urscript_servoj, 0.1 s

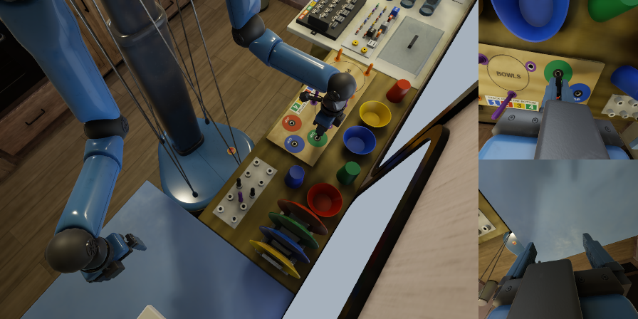R joints 34 7 107 0 -113 -34, 399 -431 943, 0 0 -100, 0 -100 0, 94. L joints 8 3 92 0 -95 2, 456 270 839, 1 0 -100, 18 -98 0, 12. Torso joints 766. Base. Camera 644 -232 1671, -32 24 -91, 66 75 -3
servoj([0.5951, 0.1166, 1.8626, -0.0002, -1.9795, -0.5950]) # right
rq_move(0) # right
servoj([0.1433, 0.0596, 1.6021, -0.0019, -1.6546, 0.0386]) # left
rq_move(223) # left
set_torso([0.766])
set_base([0.000, 0.000, 0.0000])

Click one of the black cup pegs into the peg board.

servoj([0.1423, 0.0584, 1.5806, -0.0017, -1.6323, 0.0397]) # left
rq_move(255) # left
set_base([0.000, 0.000, -0.0003])
